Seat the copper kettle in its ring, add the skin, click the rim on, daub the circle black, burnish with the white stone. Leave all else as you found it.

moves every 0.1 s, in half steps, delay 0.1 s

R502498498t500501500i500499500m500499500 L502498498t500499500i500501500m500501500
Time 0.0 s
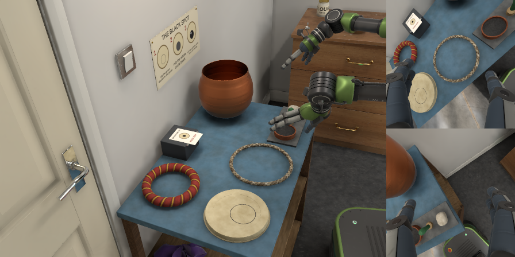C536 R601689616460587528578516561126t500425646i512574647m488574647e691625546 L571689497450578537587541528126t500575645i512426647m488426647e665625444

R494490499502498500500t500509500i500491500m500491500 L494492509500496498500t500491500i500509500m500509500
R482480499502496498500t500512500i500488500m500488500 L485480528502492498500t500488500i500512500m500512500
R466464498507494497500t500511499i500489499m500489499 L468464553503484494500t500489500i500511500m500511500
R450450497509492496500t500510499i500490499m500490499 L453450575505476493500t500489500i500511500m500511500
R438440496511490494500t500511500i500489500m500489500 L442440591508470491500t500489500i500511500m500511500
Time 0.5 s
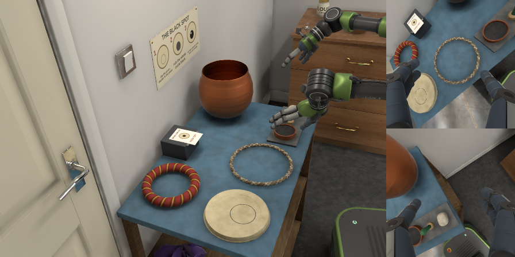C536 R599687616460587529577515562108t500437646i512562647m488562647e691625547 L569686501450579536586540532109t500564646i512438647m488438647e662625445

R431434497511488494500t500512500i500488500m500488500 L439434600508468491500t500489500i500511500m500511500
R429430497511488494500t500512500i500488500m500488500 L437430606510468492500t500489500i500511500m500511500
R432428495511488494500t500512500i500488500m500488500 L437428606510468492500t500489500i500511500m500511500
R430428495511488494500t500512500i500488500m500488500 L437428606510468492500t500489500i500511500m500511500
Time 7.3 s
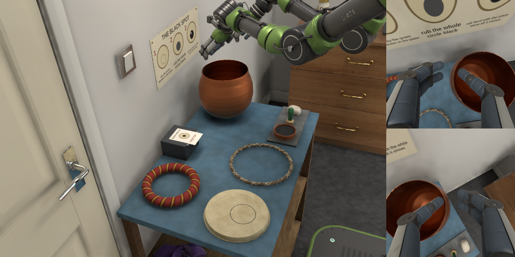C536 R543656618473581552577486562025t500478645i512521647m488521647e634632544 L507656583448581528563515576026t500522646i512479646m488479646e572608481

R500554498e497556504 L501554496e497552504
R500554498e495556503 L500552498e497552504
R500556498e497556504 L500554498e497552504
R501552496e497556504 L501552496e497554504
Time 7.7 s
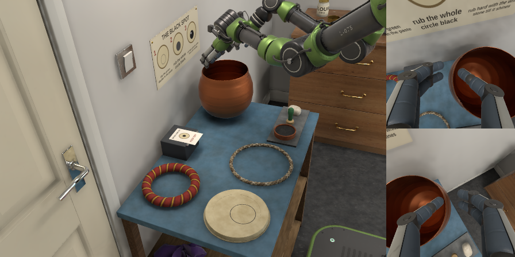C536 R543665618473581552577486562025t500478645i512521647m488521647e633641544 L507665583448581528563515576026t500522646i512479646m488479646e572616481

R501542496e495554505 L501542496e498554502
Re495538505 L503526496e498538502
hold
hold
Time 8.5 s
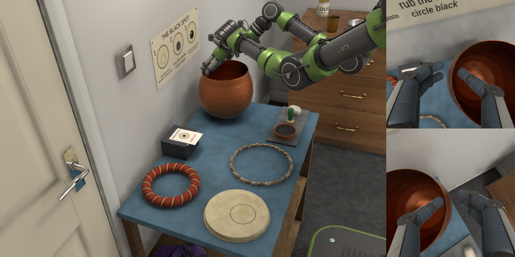C536 R543673618473581552577486562025t500478645i512521647m488521647e633651544 L507673583448581528563514576026t500522646i512479646m488479646e572626481

R484548509500484500500t500503499i500497499m500497499 L506550489500482500500t500496498i500503499m500503499
R486562508502486500500t500507497i500494498m500494498 L506564491t500491497i500507498m500507498
R495568503t500497501i500502501m500502501 L504568491502492500500t500503502i500498501m500498501
R500564500 L503562493
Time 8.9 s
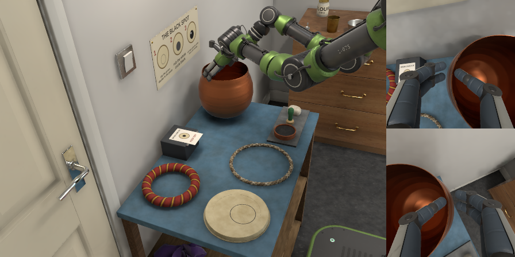C536 R540680620469581550572486568014t500485643i512516645m488516645e632650546 L507680582446581524557515581013t500514643i512485645m488485645e574627481

R502544498 L501542494
Rt500498501 L501522496
L501506496500500500500t500501500
Rt500503500i500496500m500496500 Lt500496500i500503500m500503500
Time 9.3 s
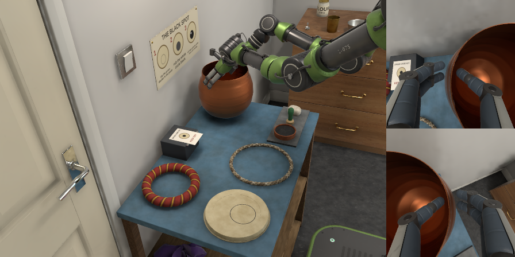C536 R540687620468580550571485569022t500480645i512519646m488519646e633651545 L507687581446581523556514582021t500519646i512481646m488481646e574627481

Rt500504500i500495500m500495500 Lt500495500i500504500m500504500
Rt500504500 Lt500495500i500504500m500504500
Rt500504500i500495500m500495500 Lt500495500i500504500m500504500
Rt500504500i500495500m500495500 Lt500495500i500504500m500504500
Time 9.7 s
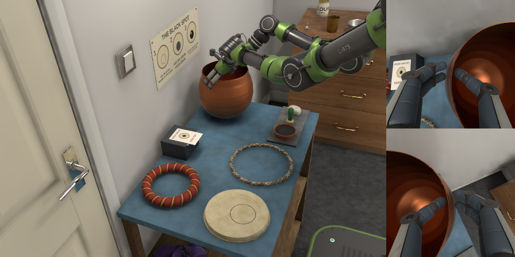C536 R540687620468580550571485569014t500484645i512514646m488514646e633651545 L507687581446581523556514582013t500515646i512485646m488485646e574627481

Rt500504500i500495500m500495500 L502498498t500495500i500504500m500504500
Rt500499500i500495500m500495500 Lt500500499i500504500m500504500
Ri500495500m500495500 Lt500501499i500504500m500504500
Ri500495500m500495500 Li500504500m500504500
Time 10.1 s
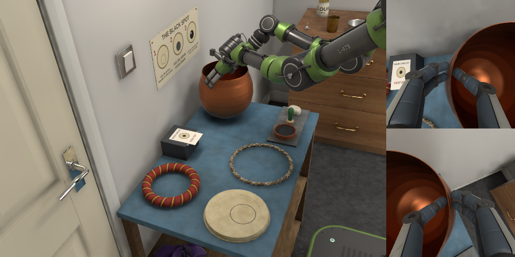C536 R540687620468580550571485569007t500485646i512509647m488509647e633651545 L508687581446581523556514582006t500512646i512490646m488489646e574627481

Rt500510496i500494497m500494497 L501498496i500505500m500500501
Rt500527486i500482490m500481489 Li500505500m500499500
Rt500539472i500472481m500469479 Lt500485493i500510495m500513494
Rt500540469i500472480m500466476 Lt500473485i500518489m500522488
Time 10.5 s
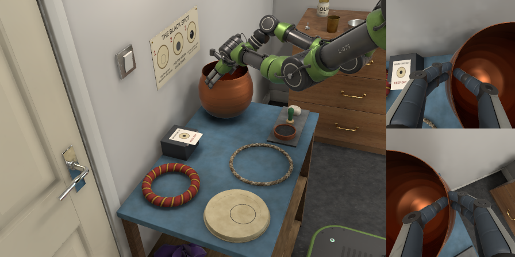C536 R540687620468581550571485569000t500488644i512502644m488507646e633651545 L507687581446581523556514582003t500513645i512495646m488490647e574627481

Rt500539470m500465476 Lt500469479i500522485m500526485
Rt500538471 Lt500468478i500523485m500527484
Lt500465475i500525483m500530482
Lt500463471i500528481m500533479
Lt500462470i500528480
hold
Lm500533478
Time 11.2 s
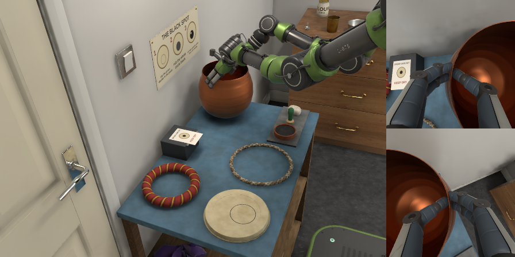C536 R540688620469581550571485569000t500489643i512501644m488507646e633651545 L507688581446581523556515582000t500510643i512497644m488493645e574627481

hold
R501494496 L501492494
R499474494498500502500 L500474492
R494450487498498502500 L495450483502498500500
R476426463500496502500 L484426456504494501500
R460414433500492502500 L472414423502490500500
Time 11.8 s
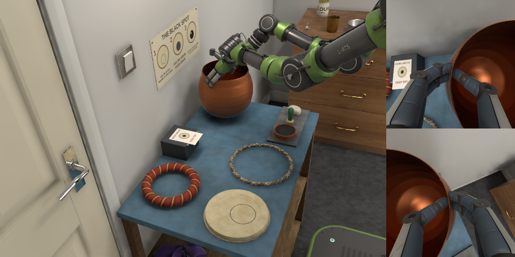C536 R540686619469581550571485569000t500489643i512501644m488507646e633651545 L507686581446581522556515581000t500510643i512497644m488493645e574628480

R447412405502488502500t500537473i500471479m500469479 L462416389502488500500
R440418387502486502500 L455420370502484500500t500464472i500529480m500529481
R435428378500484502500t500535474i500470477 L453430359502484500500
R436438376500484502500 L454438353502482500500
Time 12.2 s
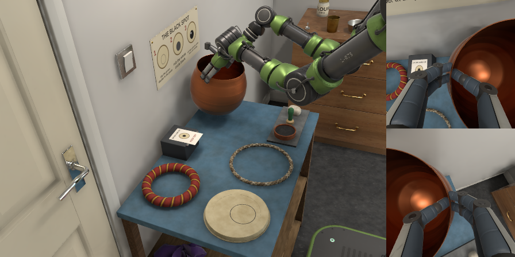C536 R532674608466581548567485573000t500491642i512503645m488503645e630650543 L502675568445581520551514585000t500508642i512497645m488496644e575635471

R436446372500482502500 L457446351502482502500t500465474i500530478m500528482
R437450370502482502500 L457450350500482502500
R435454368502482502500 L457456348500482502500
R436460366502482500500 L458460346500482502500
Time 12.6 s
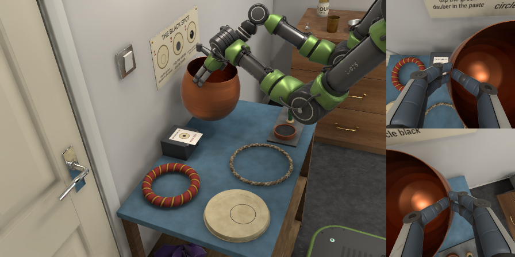C536 R521666588461581544560486579000t500491642i512502645m488503644e625649539 L495667546443581515544514589000t500508642i512497645m488496644e576642460

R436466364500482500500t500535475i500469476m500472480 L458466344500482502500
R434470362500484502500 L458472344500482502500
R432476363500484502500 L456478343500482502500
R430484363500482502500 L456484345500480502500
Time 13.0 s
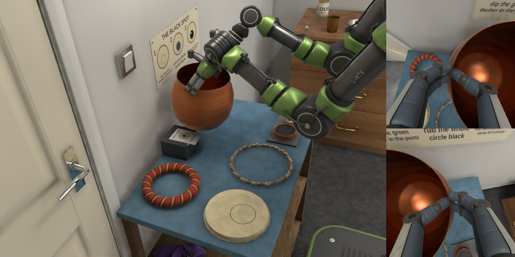C536 R511662568458581541552485584000t500491642i512502645m488503644e620648535 L489662523442581510536514592000t500508642i512497645m488496644e577647450

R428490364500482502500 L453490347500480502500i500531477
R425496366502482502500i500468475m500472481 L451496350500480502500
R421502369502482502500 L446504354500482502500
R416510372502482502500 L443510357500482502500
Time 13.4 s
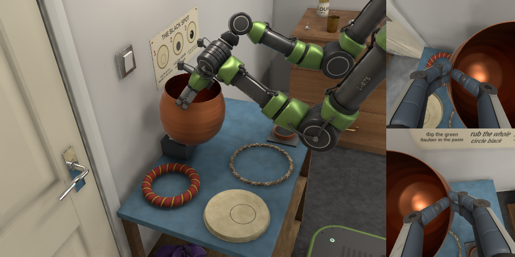C536 R499661547455581536545485588000t500491642i512502645m488503644e612645529 L481662500442581504526514595000t500508642i512497645m488496644e578649441

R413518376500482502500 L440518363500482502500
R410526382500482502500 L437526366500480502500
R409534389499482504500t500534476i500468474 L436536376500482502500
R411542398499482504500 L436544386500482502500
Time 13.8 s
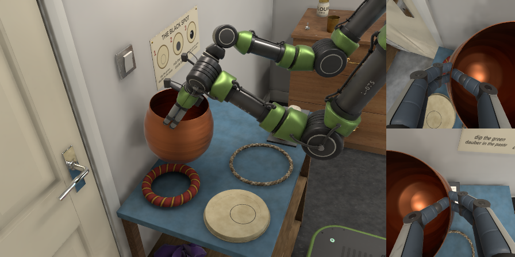C536 R485665527452581532536485592000t500491642i512502645m488503644e603639523 L472665479442581498517514598000t500508642i512497645m488496644e577650435

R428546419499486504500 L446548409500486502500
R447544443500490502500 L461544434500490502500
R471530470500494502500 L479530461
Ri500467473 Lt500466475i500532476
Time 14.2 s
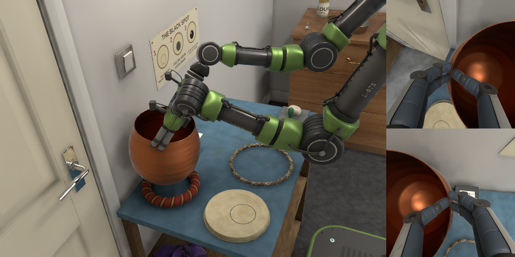C536 R472673513449581528529485595000t500491642i512502645m488503644e593630518 L462674464443582494510514599000t500508642i512497645m488496644e574649431

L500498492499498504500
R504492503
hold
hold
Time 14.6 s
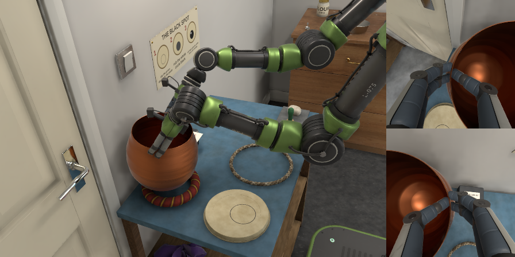C536 R470676511449581527527485595000t500491642i512502645m488503644e591628518 L461676462442581493508514599000t500508642i512497645m488496644e575650430

R501502504498500498500 L500502498499500496500
R501512504498500491500t500534477i500467472m500473482 L500512500498500489500
R501524506498500487500 L500524500499500486500
R503528507499500486500 L500530500499500486500
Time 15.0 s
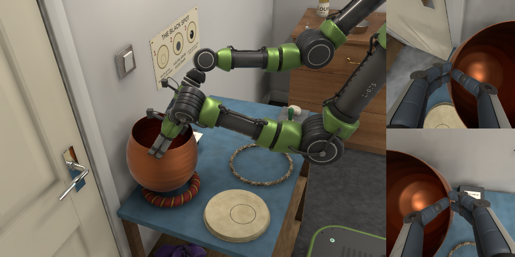C536 R470677511450582527527485595000t500491642i512502645m488503644e590627518 L461678462444583493508514599000t500508642i512497645m488496644e574649431

R503530505498500489500 L502532500498500489500
R503528505499500494500 L502528498
R505526505i500466471 L502524498i500532474m500527482
R505526505t500526484i500473479m500479487 L504520499t500473483i500526482m500521488
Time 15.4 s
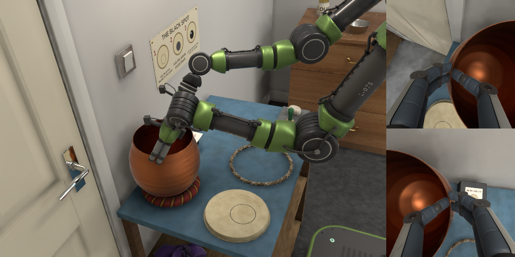C536 R470683511456586526526485595000t500491642i512502645m488503644e586623518 L461684462450586492509515598000t500508642i512497645m488496644e571648431

R505526505t500509496i500490495m500492497 L502522498t500490495i500510495m500508496
Rt500499500i500501500m500501500 Lt500501500i500499500m500499500
Rt500498500i500502500m500502500 Lt500502500i500498500m500498500
Rt500497500i500503500m500503500 Lt500503500i500497500m500497500
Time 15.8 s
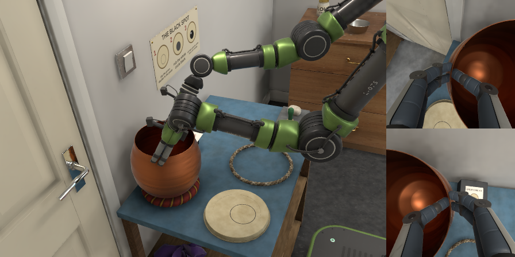C536 R471685511456586526526485595000t500490642i512504645m488504645e584621518 L462685462449586492509515598000t500509642i512496645m488495644e571648431

Rt500497500i500504500m500503500 Lt500503500i500496500m500497500
Ri500503500m500501499
hold
hold
